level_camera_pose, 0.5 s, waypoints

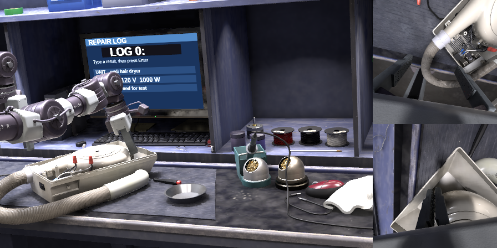R -205 527 1784, 25 97 3, 2 2 -100, 5. L -524 430 1653, 0 100 0, 93 0 -37, 104. Camera 1507, -2 24 97, 100 10 0
R449632696525597503502502400005 L369607663500600500593500463104

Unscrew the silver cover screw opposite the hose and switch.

R448632697514599510560500420000
